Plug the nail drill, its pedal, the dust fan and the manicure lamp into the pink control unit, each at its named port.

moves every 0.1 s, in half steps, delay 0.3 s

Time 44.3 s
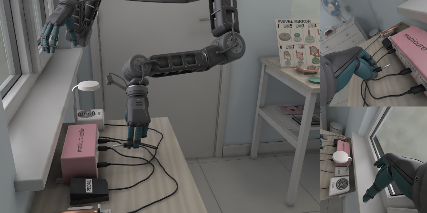C523 R417563531500600500453500412096t515488623i521606624m504606625r487607622e409569623 L479622461490599503475495597008t515465624i524441626m506443625r490458556e556564532

hold
hold
hold
L500500500
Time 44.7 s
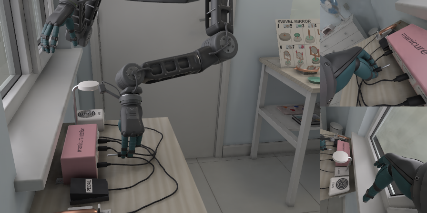C523 R417563532500600500453500412096t515488623i521606624m504606625r487607622e409569623 L474626459489599503475494597008t515465624i524441626m506443625r490458556e550564532

L498500499
L490500498500502500500
L482500497
L474498496499504502500
L472498494
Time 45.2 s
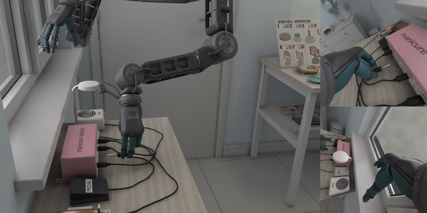C523 R417563532500600500453500412096t515488623i521606624m504606625r487607622e409569623 L474626459489599503475494597008t515465624i524441626m506443625r490458556e550564531

L474500494
L475500497
L477500498
L477500500
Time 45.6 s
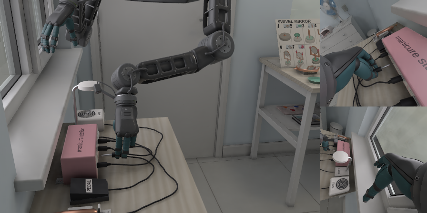C523 R417563532500600500453500412096t515488623i521606624m504606625r487607622e409569623 L469626458489599503477494597008t515465624i524441626m506443625r490458556e545564531

L477500498
L479498498
L483498500
hold
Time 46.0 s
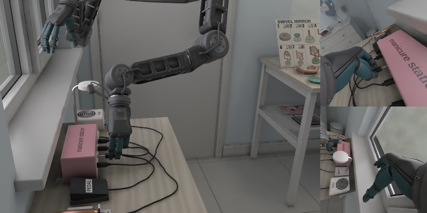C523 R417563532500600500453500412096t515488623i521606624m504606625r487607622e409569623 L465626458489599503477494597008t515465624i524441626m506443625r490458556e541563530

hold
L496498500
hold
L491498501t504476490i498513495m500510495r500499500
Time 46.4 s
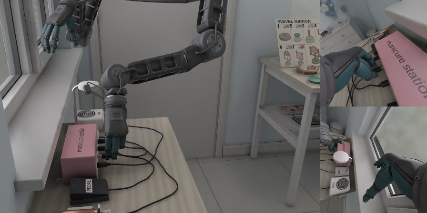C523 R417563532500600500453500412096t515488623i521606624m504606625r487607622e409569623 L463626458489599503476495597008t514465624i523441626m506443625r490458556e539563530

L482496502t504475490i498514495m499511495
L473496503
L467494502t504475490
L463492503
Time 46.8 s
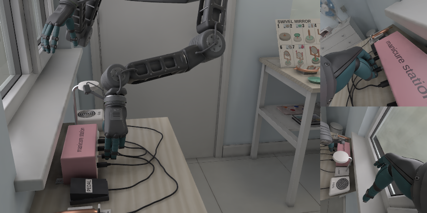C523 R417563532500600500453500412096t515488623i521606624m504606625r487607622e409569623 L463626458490599503476495597007t514464624i524441626m506443625r490457556e539562530

L459492506
L455492504
L460492504
L464492505
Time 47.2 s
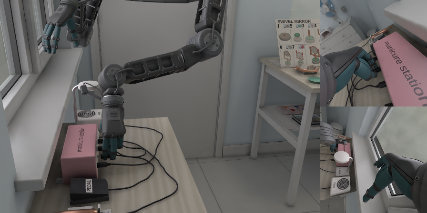C523 R418563531500600500453500412096t515488623i521606624m504606625r487607622e409569623 L461625457491600503476495597007t513463624i524441626m505442625r490457556e535562529

L462492505500504504500
hold
L462492505
hold
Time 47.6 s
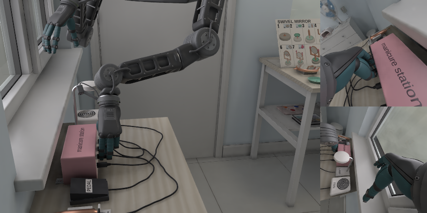C523 R418563531500600500453500412096t515488623i521606624m504606625r487607622e409569623 L459625457491600503475495597007t512463624i524440626m504442626r490457556e533561529

hold
L473494503
L484496502t506479492i497513495m501511495
L495498502t505481492m501510495
L504498501t505482493
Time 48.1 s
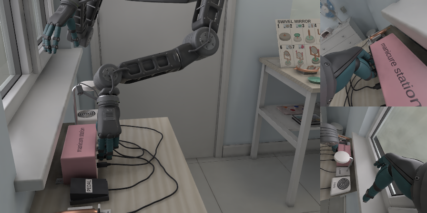C523 R418563532500600500453500412096t515488623i521606624m504606625r487607622e409569623 L459625457491600503476495597007t512463624i524441626m504442625r490457556e533561529

L506500502i499512496
L507500503t503486495i499509497m500507497
L504500501t500495499i499503499m500502499
L502500501t499501500i499499500m500499500
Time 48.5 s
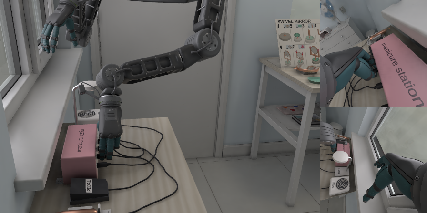C523 R417563532500600500453500412096t515488623i521606624m504606625r487607622e409569624 L460625457489599503477495597007t513463624i524440626m505442625r490457556e536562529

Lt499503500i499497500m500497500
L502498501t499505500i499495500m499495500
Lt500506500i499495499m500494500r500502504
Lt501505500i500498499m501496500r500501505
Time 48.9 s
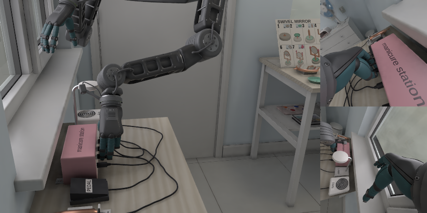C523 R417563532500600500453500412096t515488623i521606624m504606625r487607622e409569623 L460625457489599503477494597011t513465624i524438626m505440626r490457556e537562530

Lt502502500r500501505
Lm501500500r500501506
hold
L504490500t501502500i500499500m500499500r500501504
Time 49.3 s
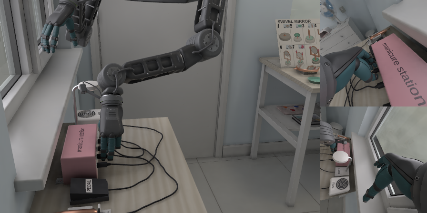C523 R417563532500600500453500412096t515488623i521606624m504606625r487607622e409569623 L460625457489599503477494597022t514471624i523435625m506435625r490458560e537562530

L513474501
L529460503m500499500e541502494
L547452507498502499500
L568452511496504499500
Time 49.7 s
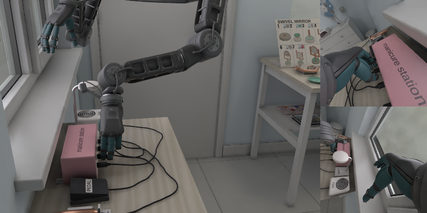C523 R417563532500600500453500412096t515488623i521606624m504606625r487607622e409569623 L461623457489599503477494597023t515472624i523434625m506434625r490460566e538562530

L584456515496506499500
L593460519496508499500
L595460520494508498500
L583464517495506496500e593486510
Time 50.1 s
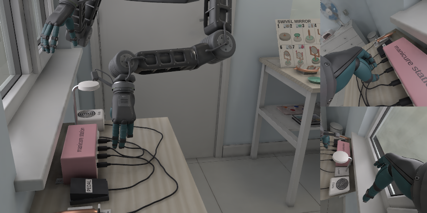C523 R417563532500600500453500412096t515488623i521606624m504606625r487607622e409569623 L473614459489599501480497598024t515473624i523434625m506434625r490460566e553563530

L563472514497504497500
L538482506498504499500
L516492502500502500500
hold
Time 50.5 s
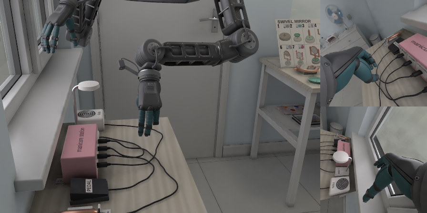C523 R417563532500600500453500412096t515488623i521606624m504606625r487607622e409569623 L490607463491600498484500599024t515473624i523434625m506434625r490460566e571561532

hold
hold
hold
hold
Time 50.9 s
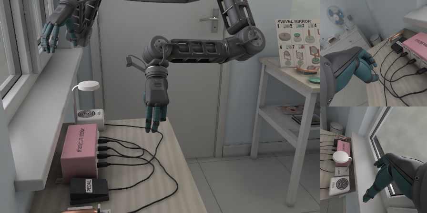C523 R417563532500600500453500412096t515488623i521606624m504606625r487607622e409569623 L492606463491600498485500599024t515473624i523434625m506434625r490460566e574561533

hold
L500500500
hold
hold
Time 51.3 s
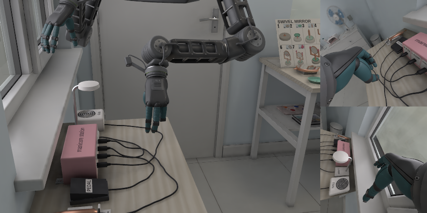C523 R417563532500600500453500412096t515488623i521606624m504606625r487607622e409569623 L492606463491600498485500599024t515473624i523434625m506434625r490460566e574561533

hold
hold
hold
hold
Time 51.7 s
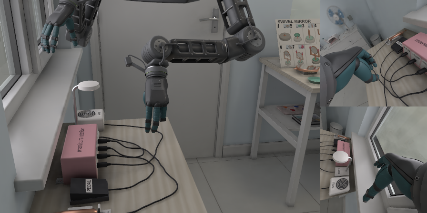C523 R417563532500600500453500412096t515488623i521606624m504606625r487607622e409569623 L492606463491600498485500599024t515473624i523434625m506434625r490460566e574561533

done
